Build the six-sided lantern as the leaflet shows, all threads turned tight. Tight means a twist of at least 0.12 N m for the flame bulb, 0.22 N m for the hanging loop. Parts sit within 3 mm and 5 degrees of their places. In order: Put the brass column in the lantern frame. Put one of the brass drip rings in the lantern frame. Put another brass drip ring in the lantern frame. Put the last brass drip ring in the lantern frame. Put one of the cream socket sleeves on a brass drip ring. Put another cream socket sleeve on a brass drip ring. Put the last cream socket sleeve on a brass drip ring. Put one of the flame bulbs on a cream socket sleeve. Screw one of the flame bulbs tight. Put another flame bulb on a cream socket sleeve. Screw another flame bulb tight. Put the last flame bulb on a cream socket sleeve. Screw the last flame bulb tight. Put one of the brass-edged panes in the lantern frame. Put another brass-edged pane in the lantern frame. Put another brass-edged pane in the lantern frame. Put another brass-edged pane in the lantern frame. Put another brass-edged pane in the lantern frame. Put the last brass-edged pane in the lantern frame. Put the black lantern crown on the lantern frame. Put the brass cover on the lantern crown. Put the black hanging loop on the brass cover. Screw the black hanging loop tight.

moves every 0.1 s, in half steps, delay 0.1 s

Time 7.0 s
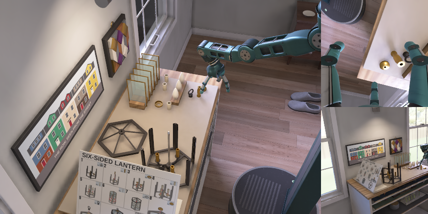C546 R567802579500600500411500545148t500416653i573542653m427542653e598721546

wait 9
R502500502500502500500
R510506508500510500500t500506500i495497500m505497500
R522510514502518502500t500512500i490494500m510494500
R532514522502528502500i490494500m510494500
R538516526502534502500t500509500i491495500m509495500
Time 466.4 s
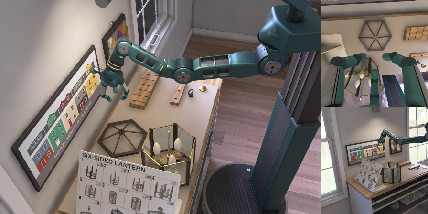C546 R446744498499600506577497563045t500469652i526515652m473515652e520716502

R500546500e500546500
R500546500e500546500
R500544500e500546500
R500542500e500544500
R500542500e500544500
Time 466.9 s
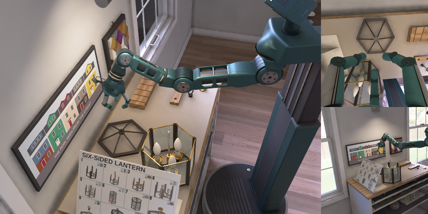C546 R446757498498600506577497563045t500469652i526515652m473515652e520728502

R500546500e500548500
R500548500e500548500
R500546500e500546500
R500544500e500546500
R500544500e500546500
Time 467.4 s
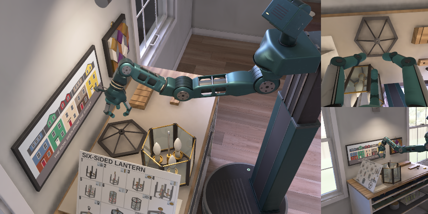C546 R446769498498600506577497563045t500469652i526515652m473515652e520741502

R500546500e500546500
R500546500e500546500
R500544500e500546500
R500544500e500546500
R500540500e500542500
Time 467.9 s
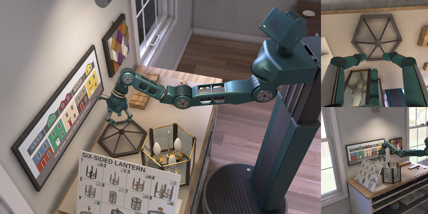C546 R446782498498600506577497563045t500469652i526515652m473515652e520753502

R500532500e498536500
R502522500e498526500
R502512500
R500504500
hold
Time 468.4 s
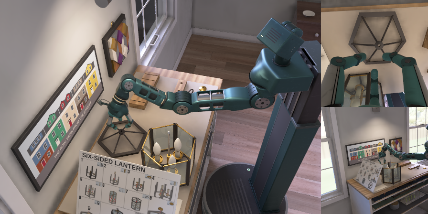C546 R446788498498600506577497563045t500469652i526515652m473515652e519759502

hold
hold
hold
R490508524496498496500
R482516544492494494500
R486530538490494498500
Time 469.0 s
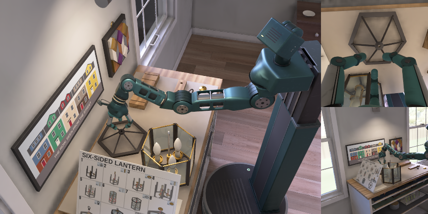C546 R444789501500600505576497564045t500469652i526515652m473515652e519753506

R496546520492496502500
R498546506
R500536498
R500520498
hold
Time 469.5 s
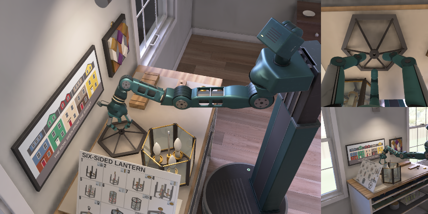C546 R443799505500600500575500566045t500469652i526515652m473515652e520758508

hold
hold
R500522498
R502544500
R502548500
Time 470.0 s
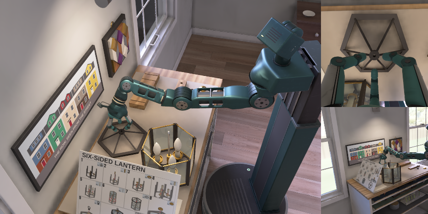C546 R443803505500600500575500566045t500469652i526515652m473515652e520761508

R498536500
R500526500
R500518500
hold
hold
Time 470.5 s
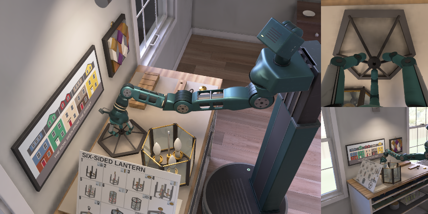C546 R443810505500600500575500566045t500469652i526515652m473515652e521764508

R500500500
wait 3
Rt500504500i496497500m504498500
hold
Rt500504500
Rt500504500i496497500m504498500
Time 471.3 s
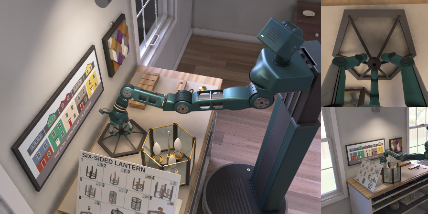C546 R443811505500600500575500566037t500473652i522513652m477513652e521764508

Rt500504500i496497500m504498500
Rt500504500i496497500
Rt500504500i495497500m504498500
Rt500504500i499500500m504498500
Rt500499500
Rt500504498i493496497m505497498
Rt500511495i484491492m513493493
Rt500512495i484490492
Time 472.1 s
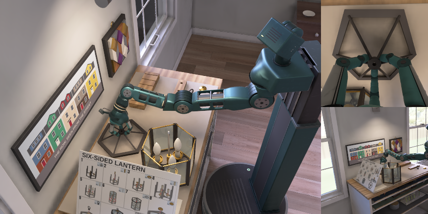C546 R443810505500600500575500566028t500477652i519511653m481511653e521764508

R500492500t500513495i483490491m515491492
R500478500t500513494i482489490m516491491
R500456500t500514494i481489489m517490491
R500432500t500516492i478487487m519489489
R504424500500502502500t500518492i476486486m521488488
